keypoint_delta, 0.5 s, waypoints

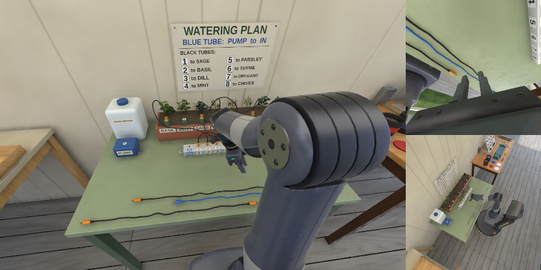R 158 506 390, 42 90 -11, 26 0 97, 25. Base. Head -6 41. Camera 609, 0 66 75, 100 0 0

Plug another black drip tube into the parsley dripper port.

R595574444585454544552454546 B500500500
